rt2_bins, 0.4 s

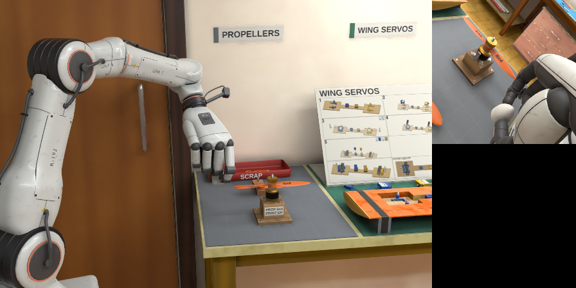R 511 240 73, 0 0 -100, 15 -99 0, 13, tips 24 42 154, 26 89 156, 9 64 89, -15 60 80, -31 59 73. Camera 189 -828 517, 27 92 -29, 96 -30 -3

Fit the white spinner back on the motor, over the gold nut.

0 155 100 170 128 128 128 255 128 128 128 128 128 128 128 128 128 128 128 128 128 128 128
